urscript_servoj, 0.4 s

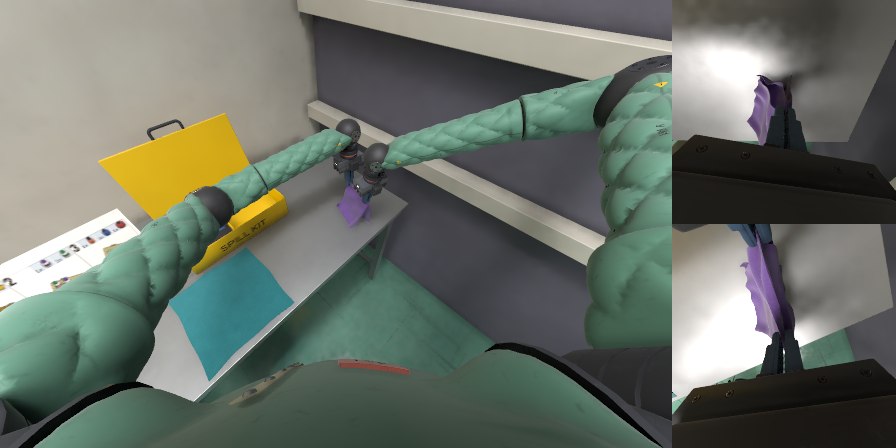R joints 97 42 -123 110 -102 56 -135, 729 -177 128, 11 5 -99, 44 -90 0, 5. L joints 62 9 -70 74 -114 96 85, 835 -126 127, -11 -5 -99, 44 -90 0, 3. Torso joints 802. Base. Head -5 52. Camera 142 -8 754, 61 -5 -79, -9 -100 0
servoj([1.6921, 0.7272, -2.1478, 1.9179, -1.7728, 0.9804, -2.3485]) # right
rq_move(244) # right
servoj([1.0879, 0.1584, -1.2189, 1.2861, -1.9948, 1.6716, 1.4825]) # left
rq_move(247) # left
set_torso([0.802])
set_base([0.000, 0.000, 0.0000])
set_head([-0.0901, 0.9045])

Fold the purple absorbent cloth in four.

servoj([1.7836, 0.8148, -2.1383, 1.8936, -1.6463, 1.0325, -2.5191]) # right
rq_move(245) # right
servoj([1.1784, 0.0378, -1.1996, 1.1449, -1.9674, 1.7119, 1.4684]) # left
rq_move(255) # left
set_torso([0.801])
set_base([0.000, 0.000, 0.0004])
